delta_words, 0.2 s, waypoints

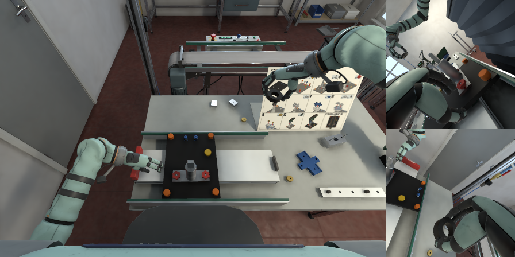R 251 376 384, 0 100 0, -87 0 50, 37, tips 12 13 104, 18 63 105, 3 64 105. L -146 599 229, 37 93 0, -93 37 0, 37, tips 13 -15 104, 20 -64 105, 5 -64 105. Base. Head 0 54. Camera 717, 0 82 57, 100 0 0

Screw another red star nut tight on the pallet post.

R right 0 close 15t500516497i499490498m500493498 L right 0 tipaway 0 close 1t500500500i500499500m500500500
